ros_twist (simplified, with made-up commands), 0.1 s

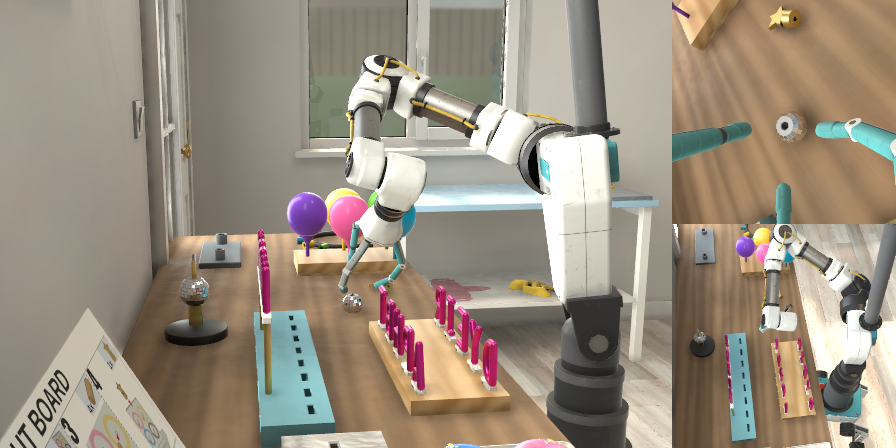R 438 -161 84, 33 -53 -78, -42 66 -62, 71, tips 0 -42 199, 36 21 199, -37 21 199. Base. Camera 283 1389 493, 13 -97 -19, -99 -13 0

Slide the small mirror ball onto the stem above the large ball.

twist: {linear: {x: 0.002, y: 0.001, z: -0.005}, angular: {x: 0.00, y: 0.00, z: 0.00}}
gripper: {position: 0.072}
thumb: {thumb_x: 0.000, thumb_y: 0.000, thumb_z: 0.000}
index: {index_x: 0.000, index_y: 0.000, index_z: 0.000}
middle: {middle_x: 0.000, middle_y: 0.000, middle_z: 0.000}
cmd_vel: {linear: {x: 0.000, y: 0.000}, angular: {z: 0.00}}
